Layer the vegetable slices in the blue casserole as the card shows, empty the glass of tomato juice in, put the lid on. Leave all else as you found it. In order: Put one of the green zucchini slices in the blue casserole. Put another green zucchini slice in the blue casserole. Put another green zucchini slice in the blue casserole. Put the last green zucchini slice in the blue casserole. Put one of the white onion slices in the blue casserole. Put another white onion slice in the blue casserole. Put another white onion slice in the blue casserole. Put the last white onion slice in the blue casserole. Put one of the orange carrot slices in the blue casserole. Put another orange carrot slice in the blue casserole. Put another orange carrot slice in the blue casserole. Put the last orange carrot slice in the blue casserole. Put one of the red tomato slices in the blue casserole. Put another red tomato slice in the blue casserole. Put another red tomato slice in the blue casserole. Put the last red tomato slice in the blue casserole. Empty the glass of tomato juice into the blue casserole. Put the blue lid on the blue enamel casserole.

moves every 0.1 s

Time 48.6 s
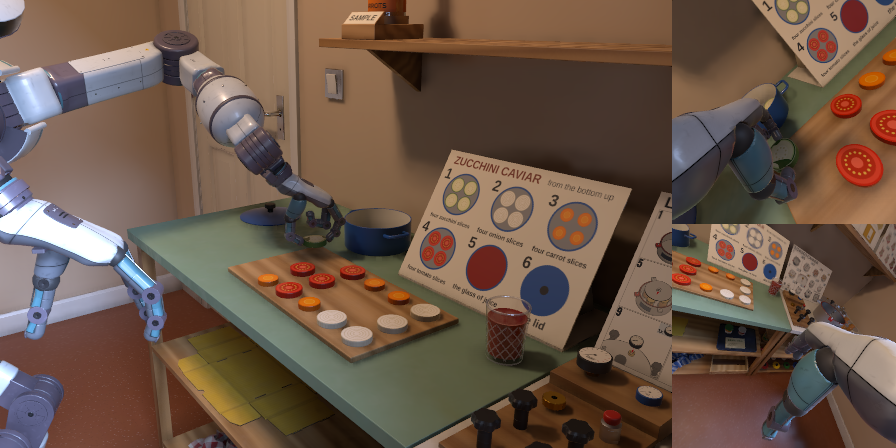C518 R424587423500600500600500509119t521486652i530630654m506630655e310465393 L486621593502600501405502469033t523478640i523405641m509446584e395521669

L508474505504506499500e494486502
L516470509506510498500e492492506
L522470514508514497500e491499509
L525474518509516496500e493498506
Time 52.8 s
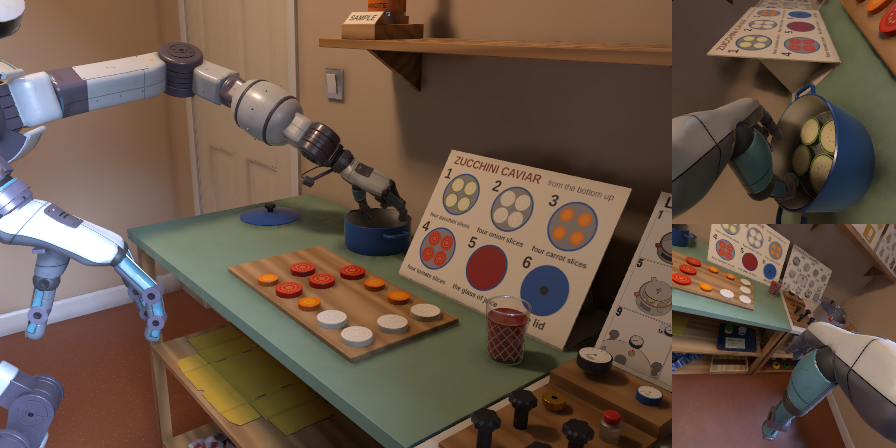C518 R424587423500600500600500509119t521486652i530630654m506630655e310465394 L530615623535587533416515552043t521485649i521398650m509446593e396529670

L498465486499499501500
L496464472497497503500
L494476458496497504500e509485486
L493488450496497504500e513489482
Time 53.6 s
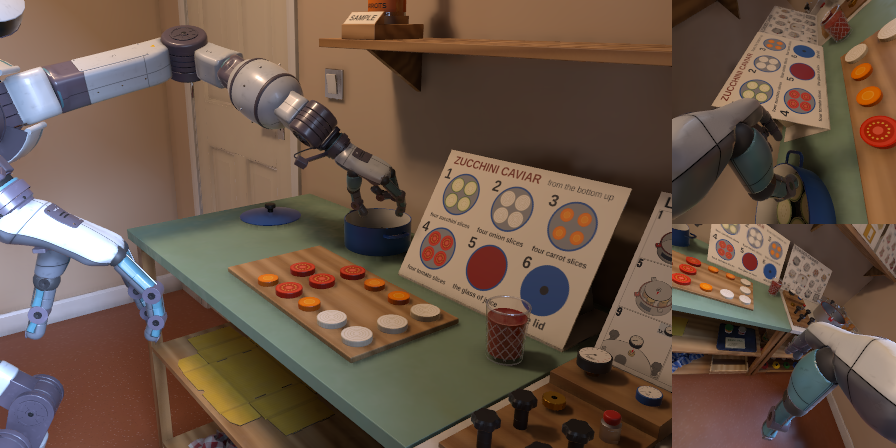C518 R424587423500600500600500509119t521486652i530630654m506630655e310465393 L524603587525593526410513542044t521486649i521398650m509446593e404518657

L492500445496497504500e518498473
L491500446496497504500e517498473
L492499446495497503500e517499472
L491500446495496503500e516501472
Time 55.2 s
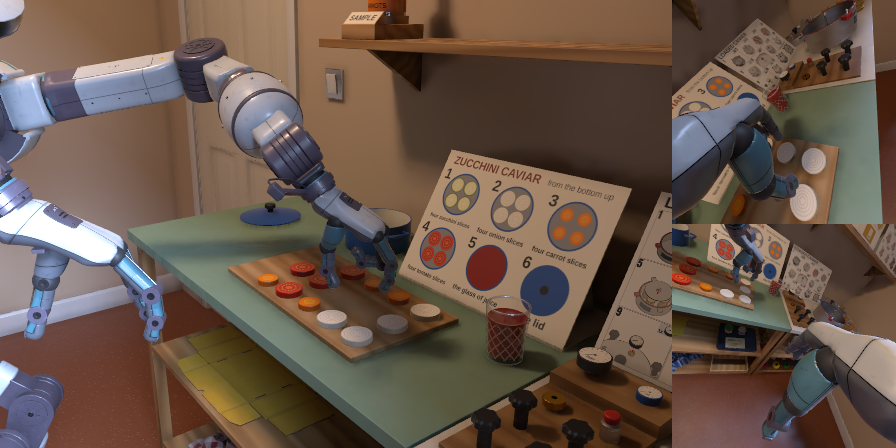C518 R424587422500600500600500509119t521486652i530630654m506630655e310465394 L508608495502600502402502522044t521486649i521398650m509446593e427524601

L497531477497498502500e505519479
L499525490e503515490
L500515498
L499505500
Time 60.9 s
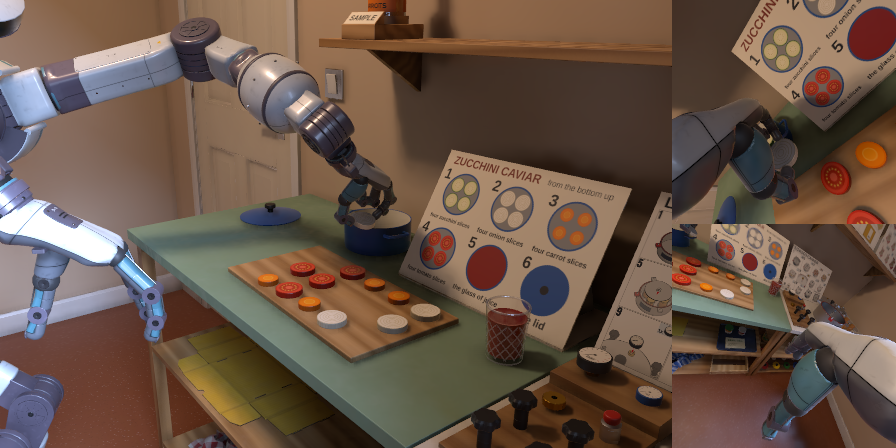C518 R424587423500600500600500509119t521486652i530630654m506630655e310465394 L513602575484595526418503442031t524477638i524407639m509445584e420514622

L505501556506486502500e498503509
L504502557506485502500e498505509
L504502556507485501500e499505506
L505502555507486501500
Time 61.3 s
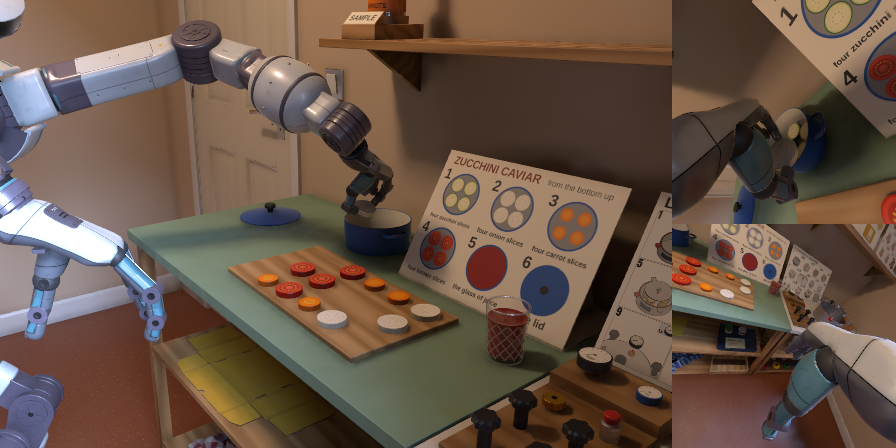C518 R424587423500600500600500509119t521486652i530630654m506630655e310465394 L515602596477593529430505428031t524477638i524407639m509445584e420516626

L505504554507486501500
L504508551506487501500e503514502
Re499502499 L502514537505490501500e503513499
L501517520503494500500
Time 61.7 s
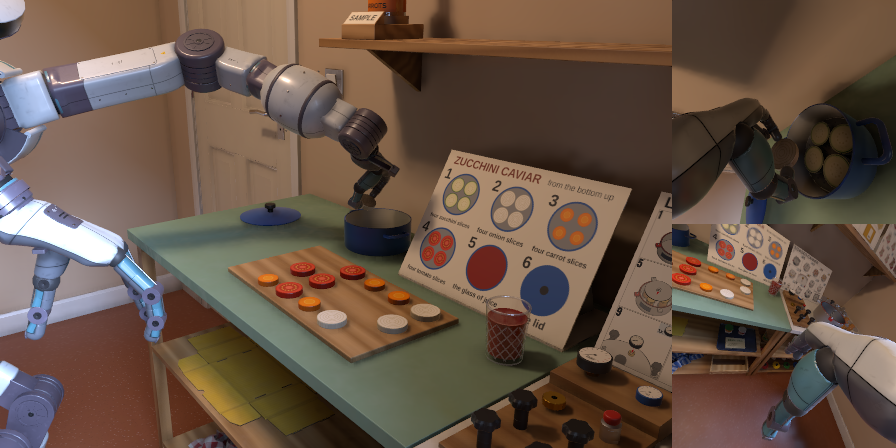C518 R424587423500600500600500509119t521486652i530630654m506630655e310465394 L516606619469590531447511416031t524477638i524407639m509445584e420522628

L501512507502498500500
hold
L500501500
L500500500
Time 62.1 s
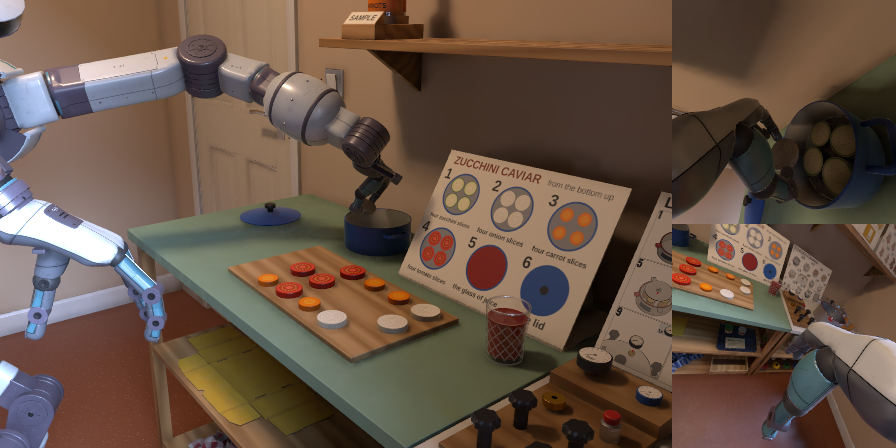C518 R424587422500600500600500509119t521486652i530630654m506630655e310465393 L517609621468589532449513415031t524477638i524407639m509445584e421524627

hold
hold
L500510500
L501520500
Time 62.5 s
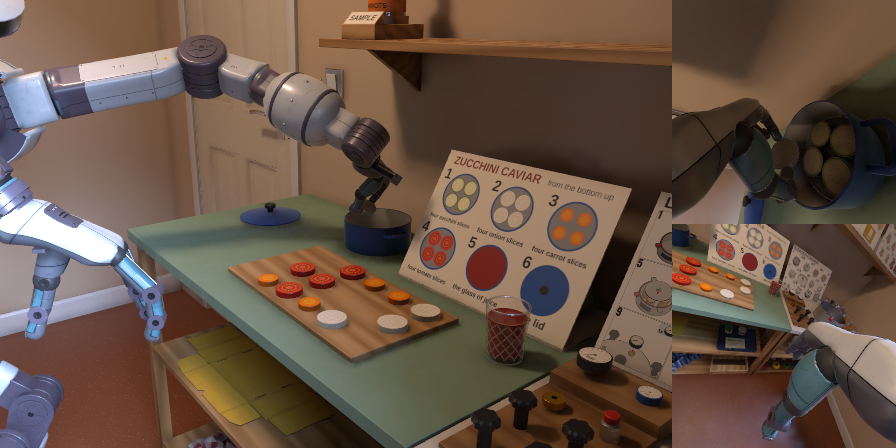C518 R424587423500600500600500509119t521486652i530630654m506630655e310465393 L517610621469589532448513415031t524477638i524407639m509445584e421525627

L501528501
L501529501
L499523502e501518503
L497515502e501515505
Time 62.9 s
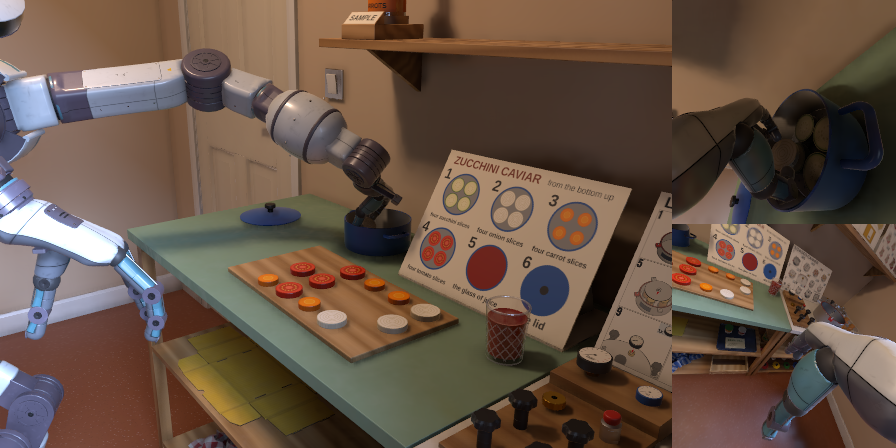C518 R425587423500600500600500509119t521486652i530630654m506630655e310465393 L517621622468589532448512415031t524477638i524407639m509445584e422533626

hold
hold
L500499500
hold
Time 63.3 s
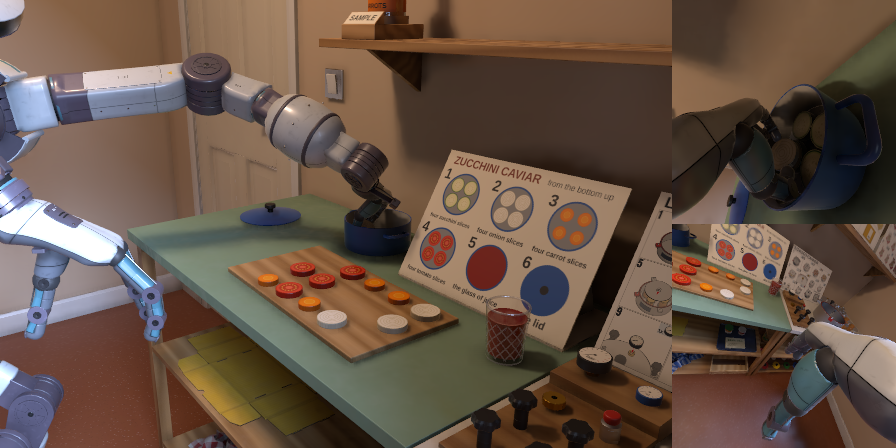C518 R424587422500600500600500509119t521486652i530630654m506630655e310465393 L516623622468589532448513415031t524477638i524407639m509445584e422534628

hold
L500499500t500500502i500500502m500500502
L500498500t499503506i499496507m500500506
L500497500t498507509i499496507m500500507
L500495500t497506507i498495506m500500506
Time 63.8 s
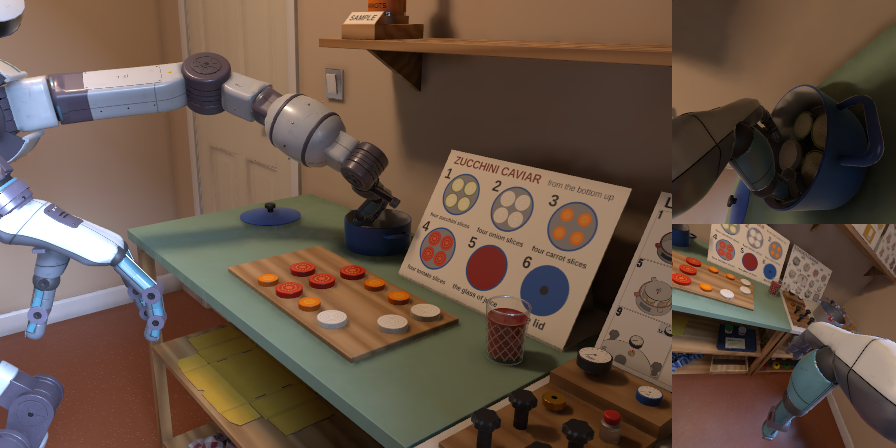C518 R424587423500600500600500509119t521486652i530630654m506630655e310465393 L516622622468589532448513415036t523481644i523403645m509446589e422534628

L500494500t499503503
L501492499t498502501i499498502
L501488499t500499500
L502483498t500501500
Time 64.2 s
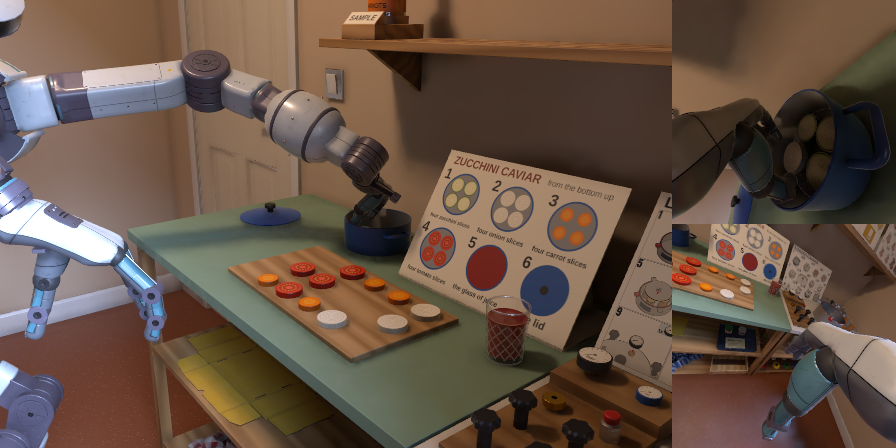C518 R424587423500600500600500509119t521486652i530630654m506630655e310465393 L517619622468589532448513415041t521484647i521399649m509445592e422532628

L501476498t501501500
L499471494500501500500
L496469480498505499500e494476504
L493473463495508498500e494474503
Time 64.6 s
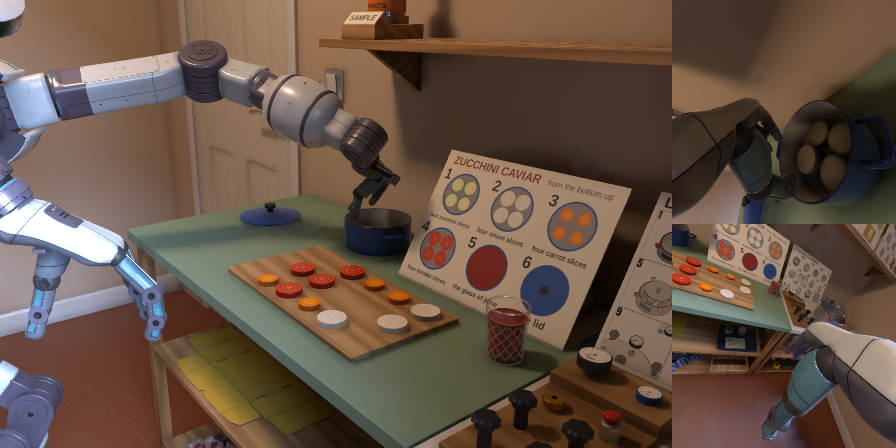C518 R425587423500600500600500509119t521486652i530630654m506630655e310465393 L516608618470590532446512417042t522485647i521399649m509445593e420525629

L491481451494510498500e495479501
L490492447494511498500e498489499
L491498445494512498500e501493495
L491500445493511498500e501496495
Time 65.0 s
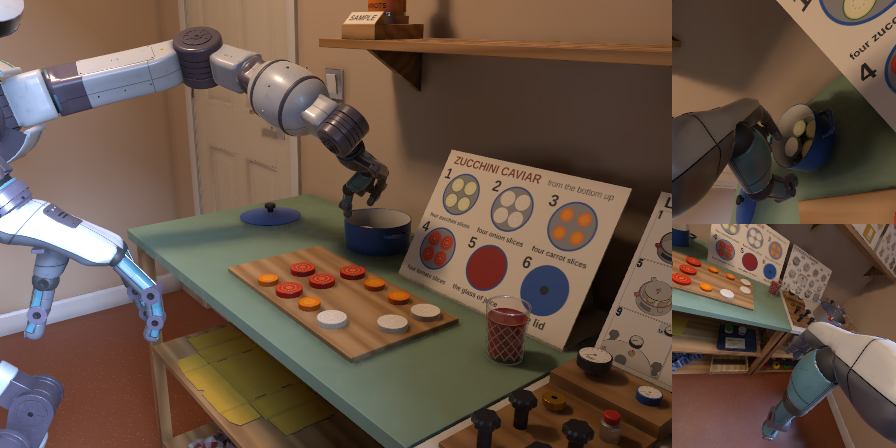C518 R424587422500600500600500509119t521486652i530630654m506630655e310465393 L513603596478593529433508426042t522485647i521399649m509445593e419519629

L490500444493511498500e502497493
L489500444493511498500e502497492
L490500444493511498500e503498490
L490500445493511498500e504497487
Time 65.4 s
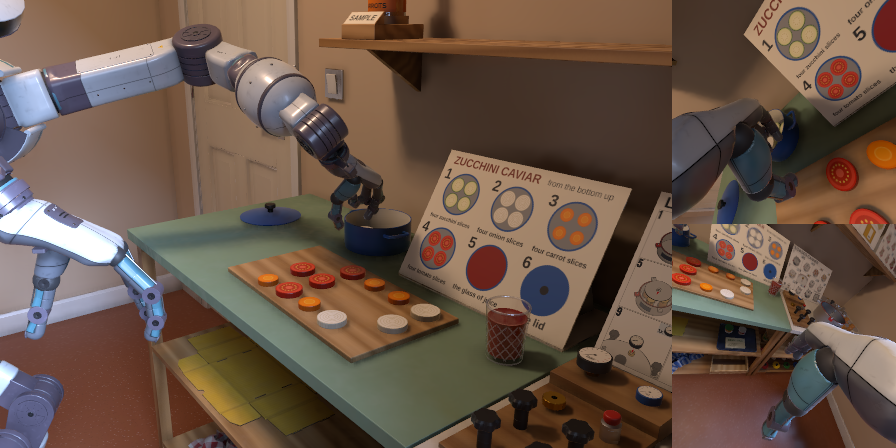C518 R424587423500600500600500509119t521486652i530630654m506630655e310465393 L508603572486596523422504437042t522485647i521399649m509445593e420517625

L491500445493511498500
L490500445493511498500
L490500445494511498500e505503485
L490500445494512498500e505501483
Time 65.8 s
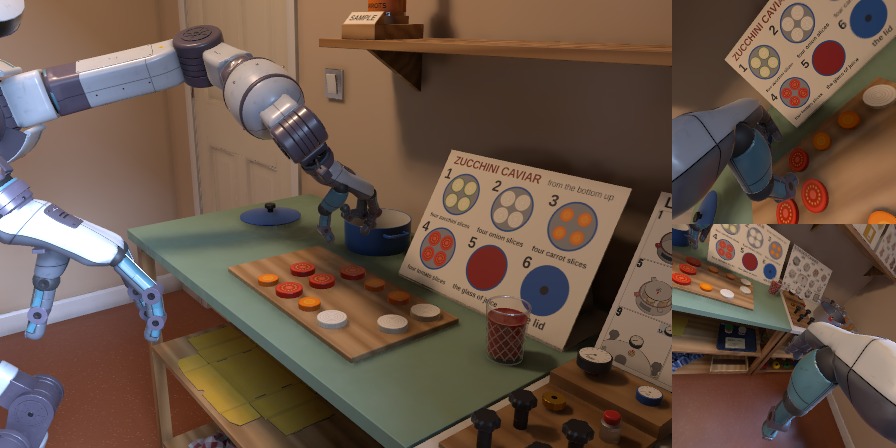C518 R424587423500600500600500509119t521486652i530630654m506630655e310465393 L504603549492598517413501451042t522485647i521399649m509445593e422518619

L490499444493512498500e505502483
L491500445493511498500e505503482
L491504446493511498500e505504481
L491508447493512497500
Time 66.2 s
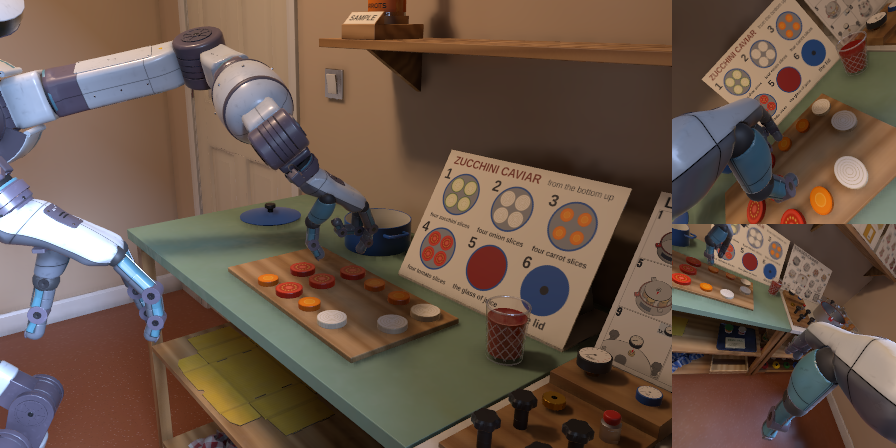C518 R424587423500600500600500509119t521486652i530630654m506630655e310465393 L500603525497600509406500466042t522485647i521399649m509445593e424519610

L491519453493511497500
L492529461494510498500e506521488
L496531476495507499500e505520491
L499526489e503517497
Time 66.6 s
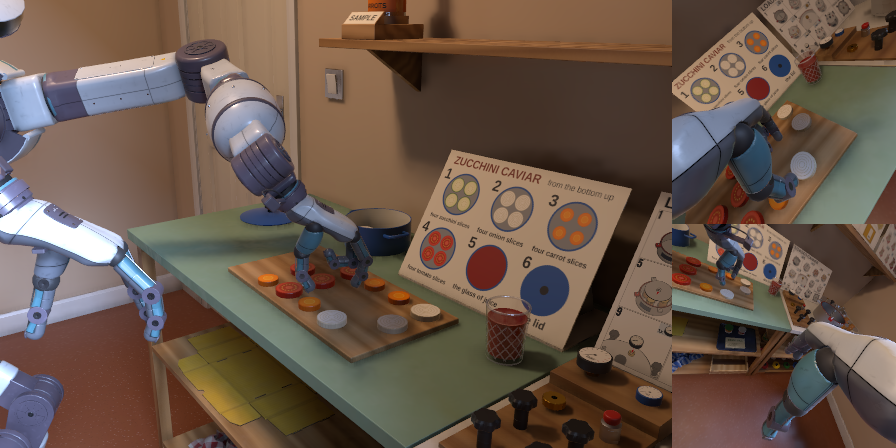C518 R424587422500600500600500509119t521486652i530630654m506630655e310465393 L497613507500600502402500480042t522485647i521399649m509445593e427526604

L500516498498501499500e502510499
L500508500
L500502501
hold
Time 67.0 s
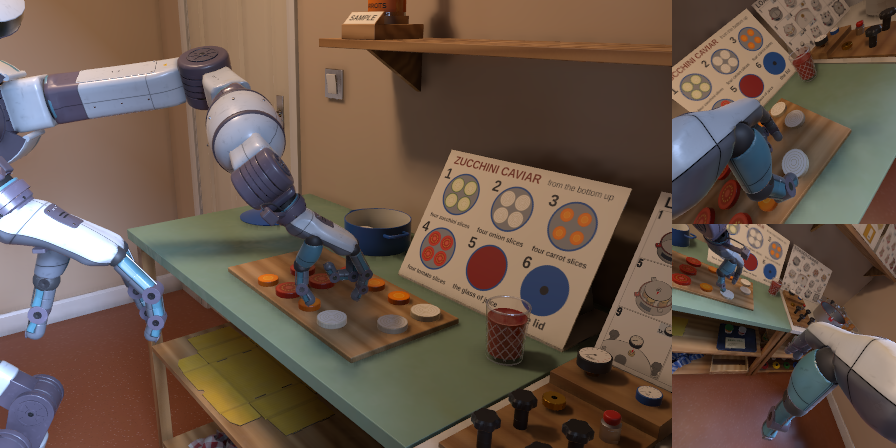C518 R424587423500600500600500509119t521486652i530630654m506630655e310465393 L497618507501600500402501481042t522485647i521399649m509445593e427529604

hold
hold
L500508500
L499515499
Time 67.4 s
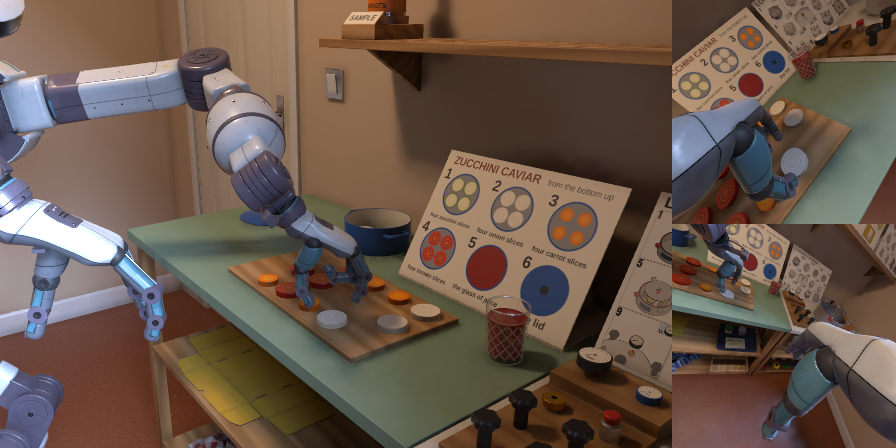C518 R424587423500600500600500509119t521486652i530630654m506630655e310465393 L497620507501600500402501481042t522485647i521399649m509445593e427529604

L499518499
L500516500
L500512500
L500508500
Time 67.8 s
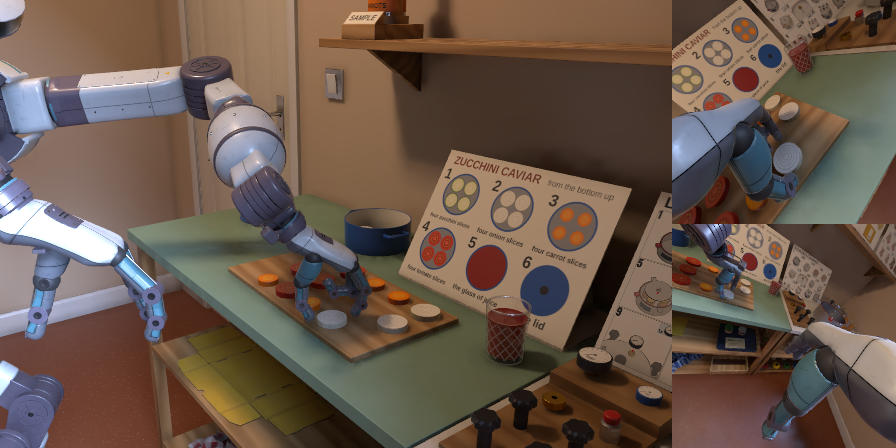C518 R424587423500600500600500509119t521486652i530630654m506630655e310465393 L497626507501600500402501481042t522485647i521399649m509445593e428534604

L499505500e500498498
L499504500e500498498
L500502500501500500500e500499498
Le500502500
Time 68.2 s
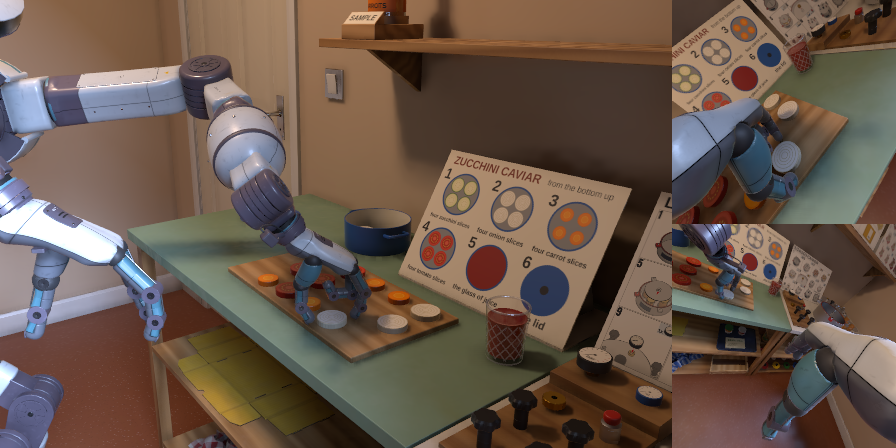C518 R424587423500600500600500509119t521486652i530630654m506630655e310465393 L497627507501600500402501481042t522484647i521399649m509445593e428534603

Lt500500501
hold
Lt500499497i500502497
L501507500t501495491i502505492
L501510500500500499500i502504492
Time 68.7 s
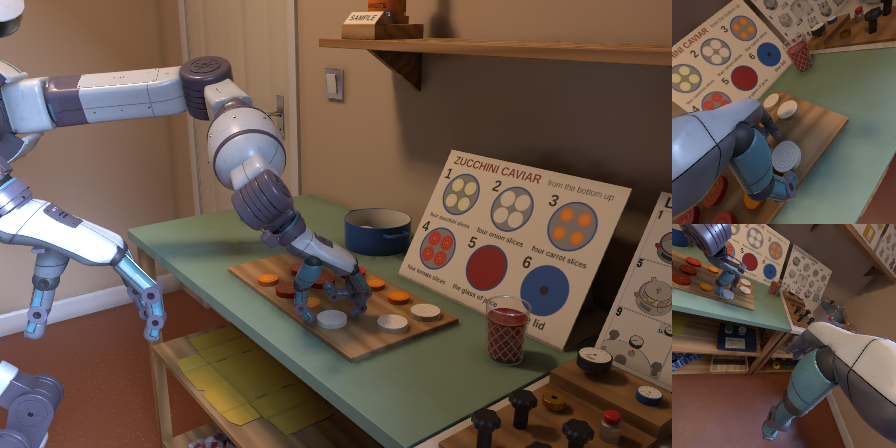C518 R424587423500600500600500509119t521486652i530630654m506630655e310465393 L497627507501600500402501481038t522482644i522403645m509445593e428535603

Lt500498500i500501500
L500503500t501495499i501505499m500500498
Lt501500499i500501498m500500501
Lt501500500i500499500m500500501
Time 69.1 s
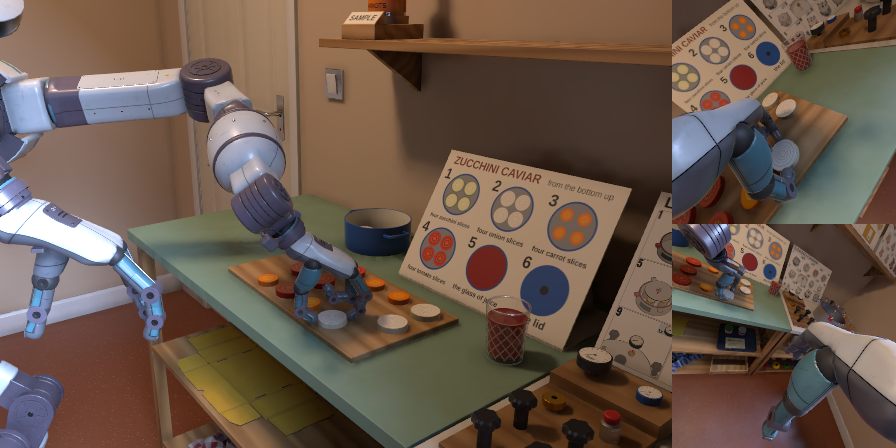C518 R424586423500600500600500509119t521486652i530630654m506630655e310465393 L497628506501600500402501481032t522479640i523406642m509445592e428536603

L501503501t501496499i500503500m500500499
Lt501492498i501507498m500501496
Li501506498
Lt501495499m500500496
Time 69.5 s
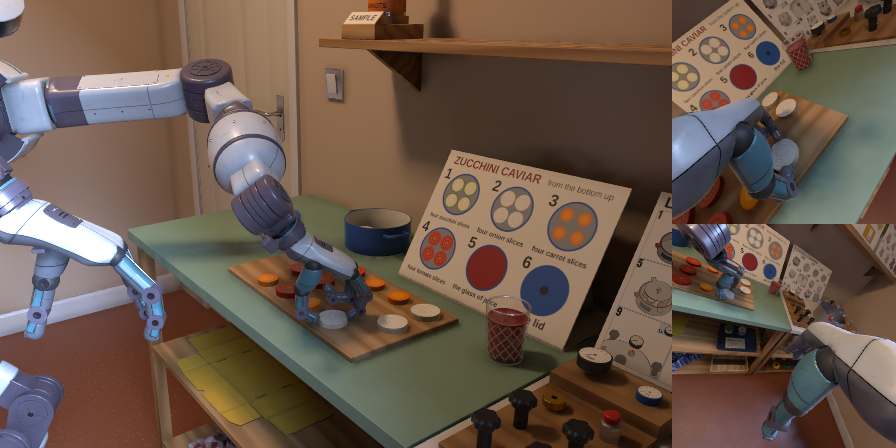C518 R424587423500600500600500509119t521486652i530630654m506630655e310465393 L497629507501600500402501481029t523476638i524408640m509446589e428536603

Lt500497499i500502499m500500496
Lt500499500i500501500m500500496
Lt500499499m500500496
Li500501499m500500496
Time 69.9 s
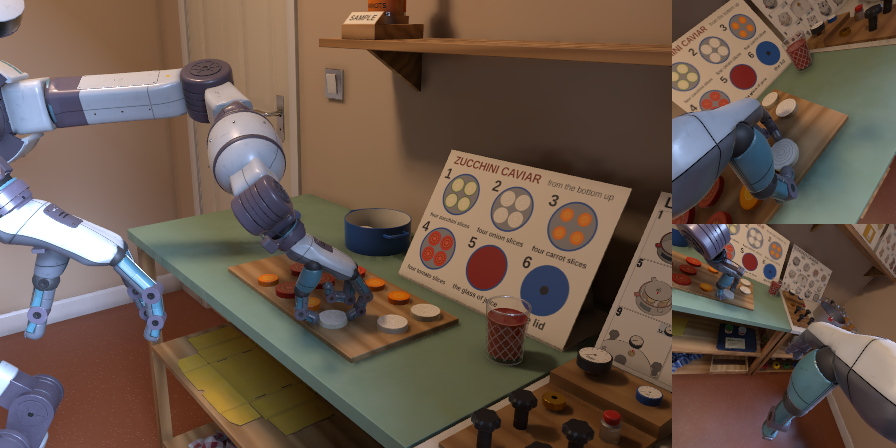C518 R424587423500600500600500509119t521486652i530630654m506630655e310465393 L497629507502600500402502481030t523477638i524407640m509446584e428536603

Lm500499497
Lm500499499
L500498500
L500495500m500500501
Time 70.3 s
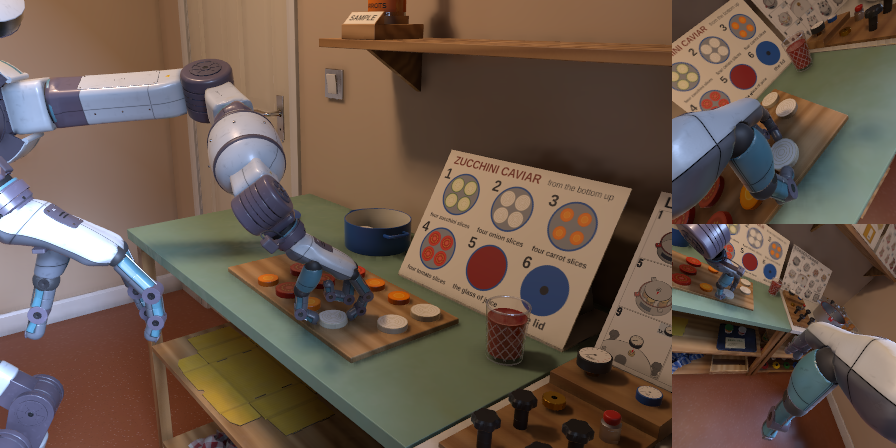C518 R424587423500600500600500509119t521486652i530630654m506630655e310465393 L497629507501600500402502481031t523477637i524407639m509445582e428536603

L501491500m500500501
L500488500
L500486500m500500501e499489500
L500484500
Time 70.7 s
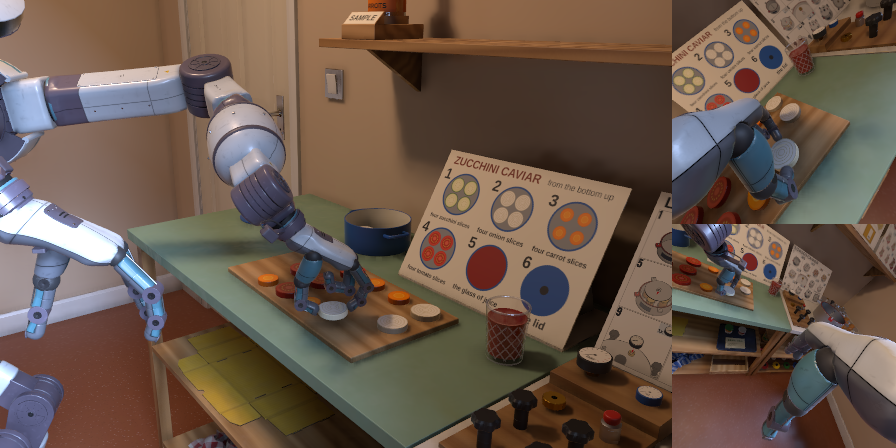C518 R424587423500600500600500509119t521486652i530630654m506630655e310465393 L497624507502600500402502481031t523477637i524407639m509445583e428533604

L501478504499502500500
L502474511498504500500
L505467523496508500500e491482536
L507465535494511500500e485481550
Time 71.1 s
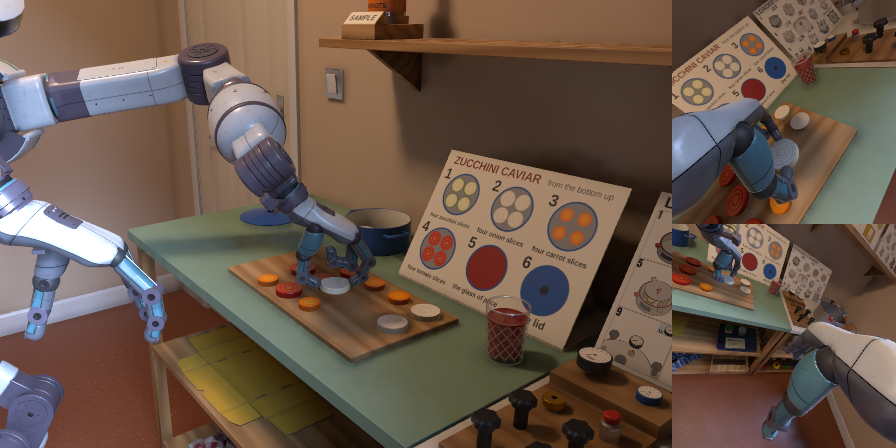C518 R425587422500600500600500509119t521486652i530630654m506630655e310465393 L499612513502600497401501489031t523477637i524407639m509445583e426527612

L510467545493514500500
L510475550493515501500
L511483553492515501500e476506562
L512492555492514501500e475509557
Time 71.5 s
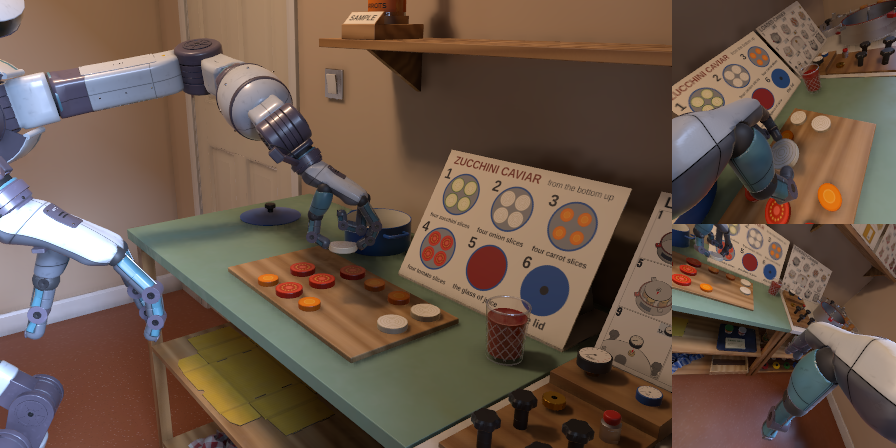C518 R424587423500600500600500509119t521486652i530630654m506630655e310465393 L503602533499599487401501510031t523477637i524407639m509445583e417525637

L513497556492514501500m500500501e474513553
L513499556492514501500e475518547
L513501557492514501500e476519541
L512502557492514501500
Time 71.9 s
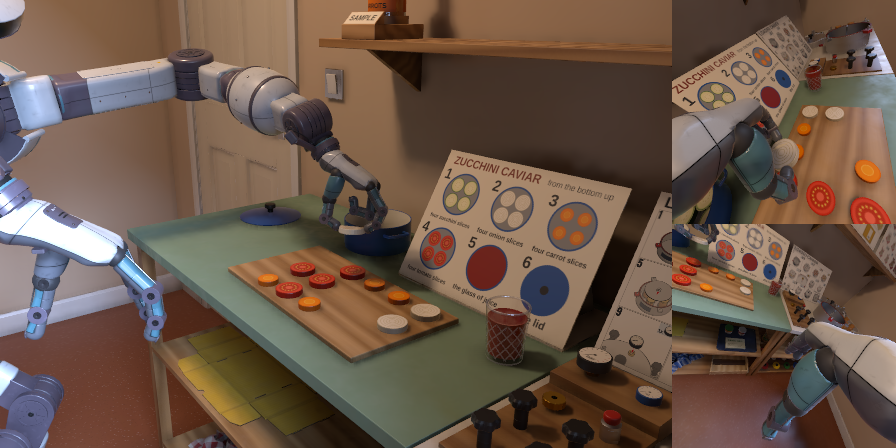C518 R424587423500600500600500509119t521486652i530630654m506630655e309466393 L508602556494597477405501530031t523477637i524407639m509445584e407531656

L513500557492514500500
L513502557493514500500
L513502556493514501500e486533517
L513502556493514501500e492530509
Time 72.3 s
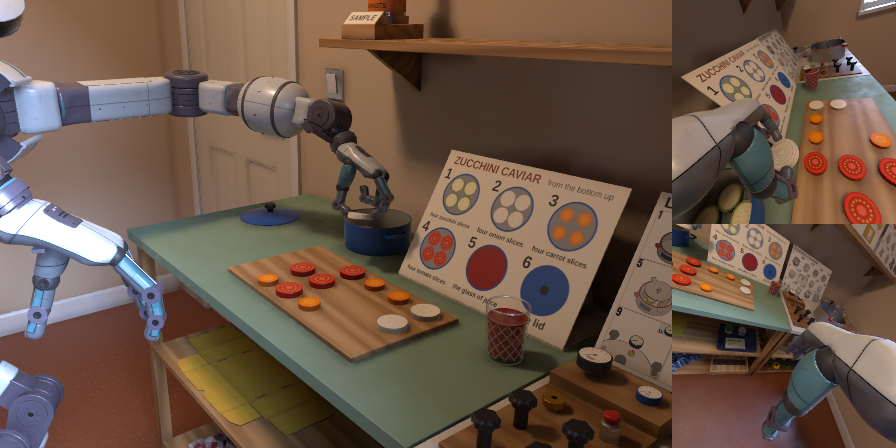C518 R424587423500600500600500509119t521486652i530630654m506630655e309465393 L513602579488594469413505549031t523477637i524407639m509445584e400544667

L513501555492514501500e497529502
L512503555493514501500e503526495
L512507553493514501500e508523487
L511511548494513501500e514518480
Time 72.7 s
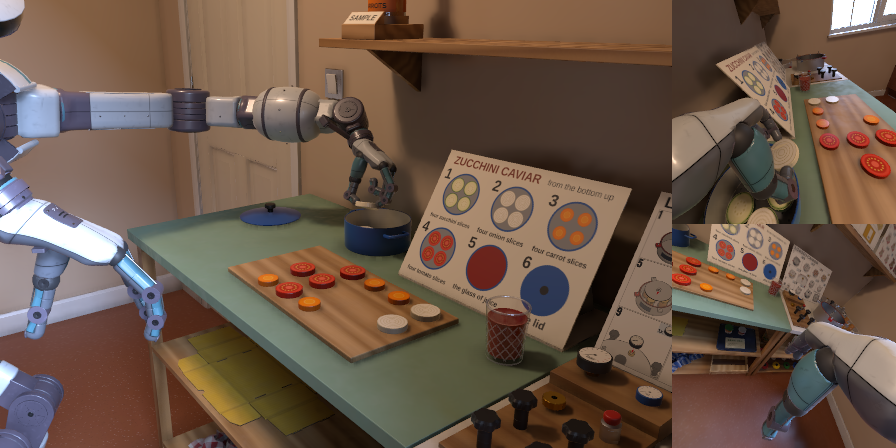C518 R424586423500600500600500509119t521486652i530630654m506630655e310465393 L518603602481590462425511565031t523477637i524407639m509445584e400555666

L508516533496510501500e514515479
L505518518498506500500e511511484
L502514506
L500505501
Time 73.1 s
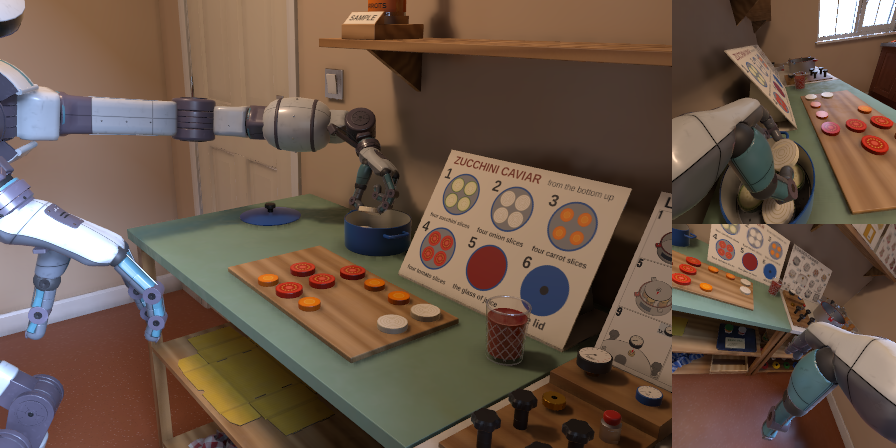C518 R425587423500600500600500509119t521486652i530630654m506630655e310465393 L520609609478589460430514570031t523477637i524407639m509445584e405560659

hold
L500501500
hold
hold
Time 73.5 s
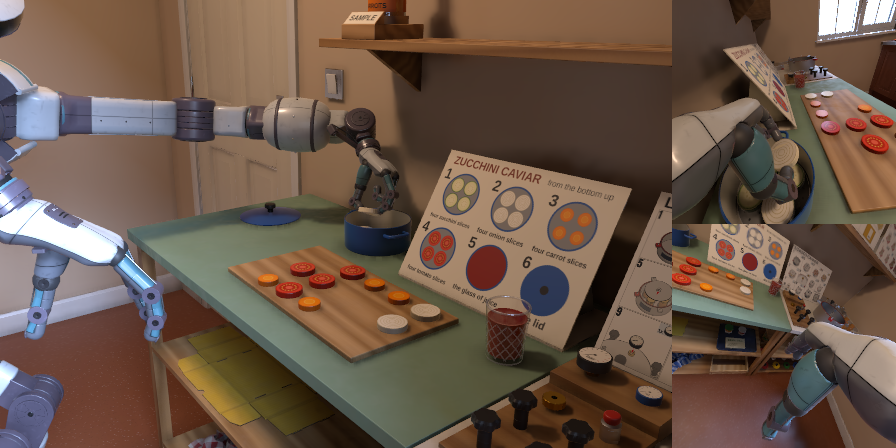C518 R424587423500600500600500509119t521486652i530630654m506630655e310465393 L520609609478589461430513570031t523477637i524407639m509445584e405560659

hold
L500509500
L499520499
L499529499
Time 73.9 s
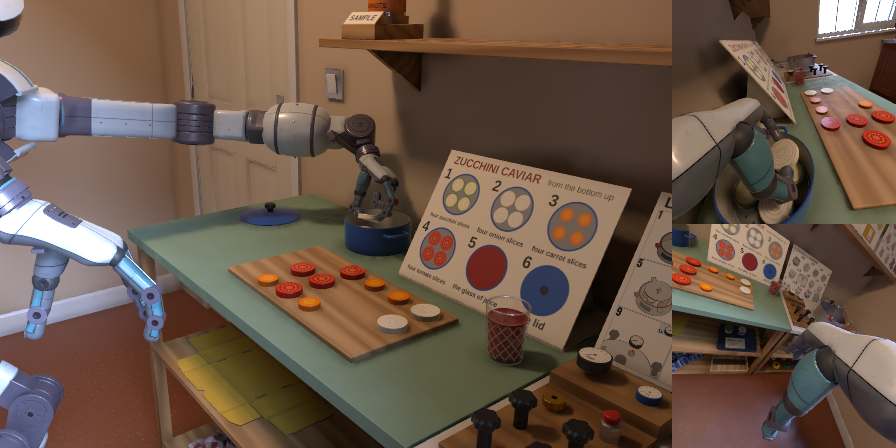C518 R424587422500600500600500509119t521486652i530630654m506630655e310465393 L519615609477589461430513570031t523477637i524407639m509445584e405562659

L500529499
L499524498
L498515497e501505499
L498506498500501500500
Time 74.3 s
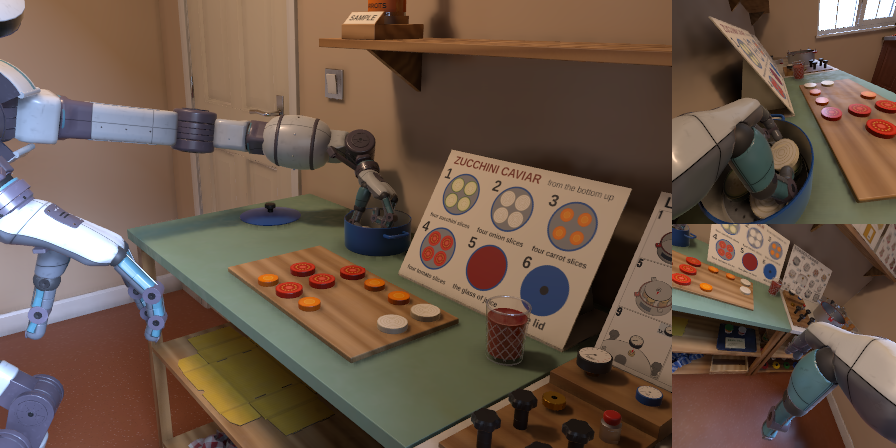C518 R424587423500600500600500509119t521486652i530630654m506630655e310465393 L519623608477589461430513570031t523477637i524407639m509445584e405567657

hold
hold
hold
Lt501499500i500500501
L500498500t500501504i499497505m500501504
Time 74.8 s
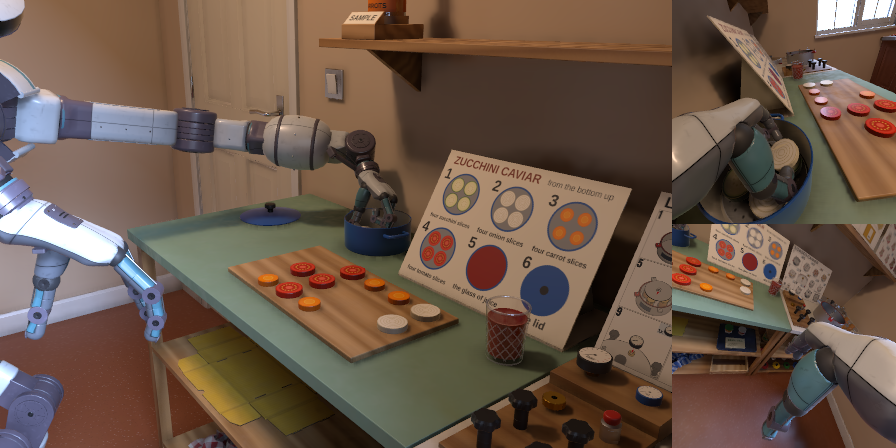C518 R424587423500600500600500509119t521486652i530630654m506630655e310465393 L519623608477589461430513571031t523477637i524407640m509445584e405567657

L499496500t499505508i498494508m500500507
L500495500t498506508i498494507m500500507
L500494500t497504505m500500505
L501492500
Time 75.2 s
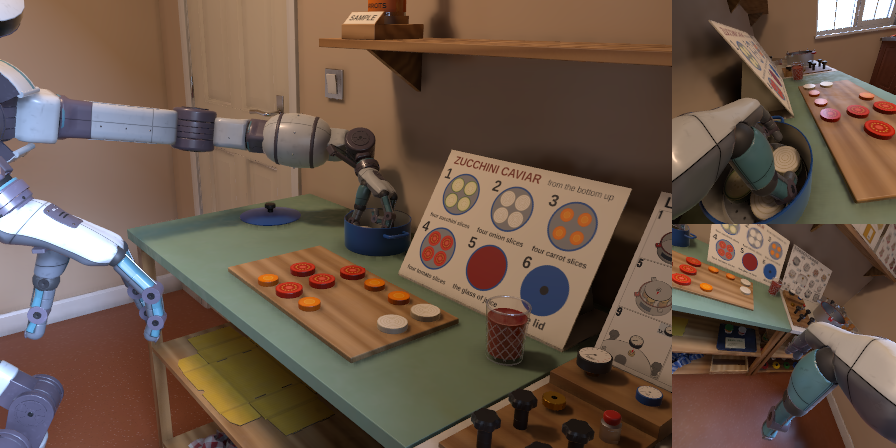C518 R424587423500600500600500509119t521486652i530630654m506630655e310465393 L519622608477589461430513571040t522482646i522400648m509446591e405566657

L501488501t499500501m500500501
L501483501t501500500
L501477500t501502501
L501473497500499500500e498483506
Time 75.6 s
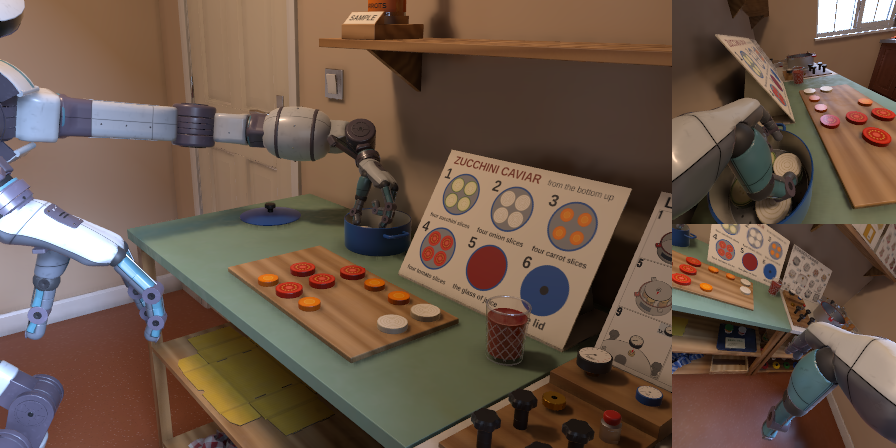C518 R424587423500600500600500509119t521486652i530630654m506630655e310465393 L519615608477589461430513571040t521483647i521399648m508446593e405563658

L501470484502496500500e498481509
L501470470504494499500e496480510
L501479456506493498500e499482506
L502489449506492498500e502482501
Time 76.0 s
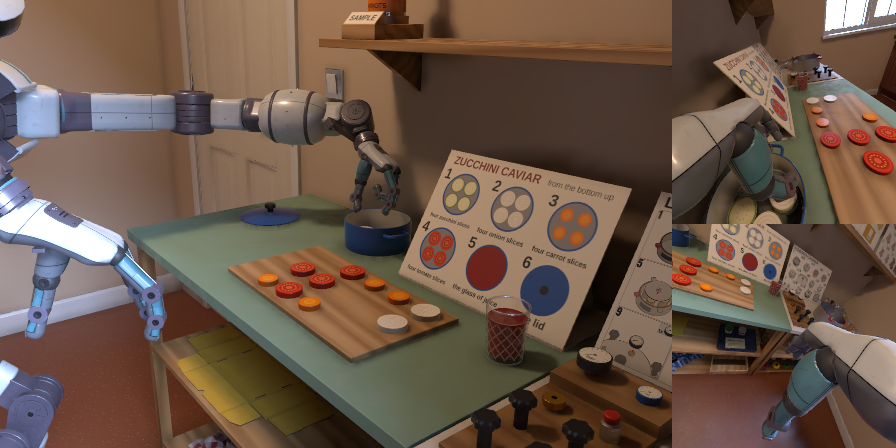C518 R424586423500600500600500509119t521486652i530630654m506630655e310465393 L520603597481591464425510566042t521485648i521399648m508446593e404555662

L502497446506492498500
L503499446506491498500
L502500446506491498500
L502499445506492498500e512478483
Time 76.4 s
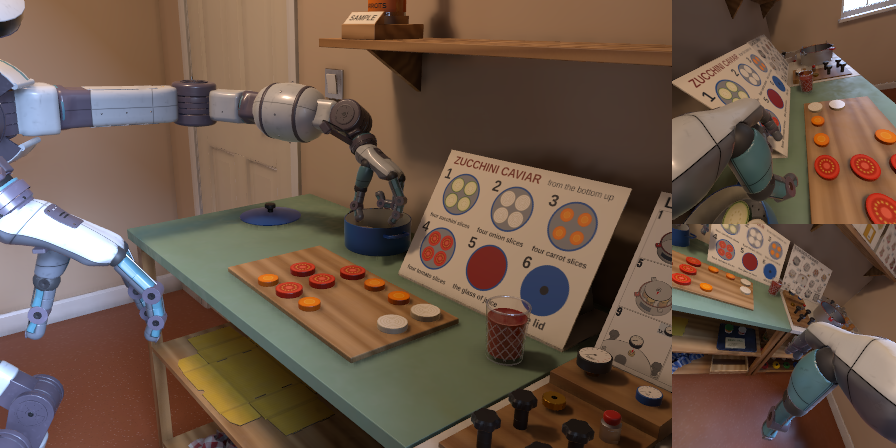C518 R424587423500600500600500509119t521486652i530630654m506630655e310465393 L521603574487595471418506557042t521485648i521399648m508446593e407549658

L502499445506492498500e516474477
L503499445506492498500e516473473
L503500446506492498500e518474468
L502500445507492498500e518473463
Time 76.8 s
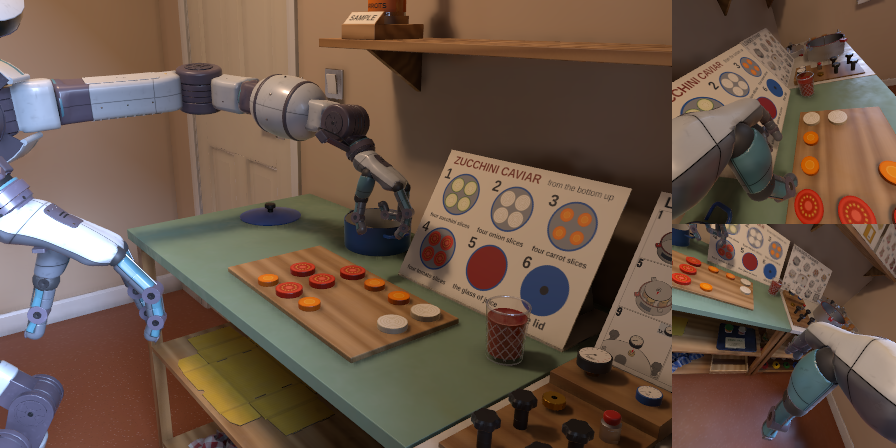C518 R424587422500600500600500509119t521486652i530630654m506630655e310465393 L522603552491597478412503547042t521485648i521399648m508446593e414538646

L502500445507492498500e518475459
L503498445507492498500e517476455
L502501446507491498500e516480452
L503500445507491498500e515481447
